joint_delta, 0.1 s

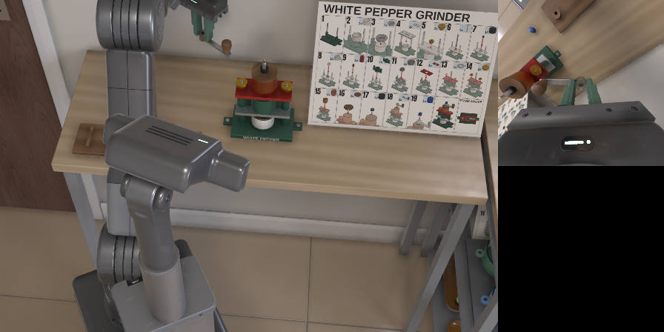R joints 28 38 63 0 79 33, 533 -329 223, 0 0 -100, 87 48 0, 21. Torso joints 467. Base. Camera -630 86 1372, 54 -25 -80, -41 -91 1

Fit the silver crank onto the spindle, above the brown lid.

R526476489497536382479
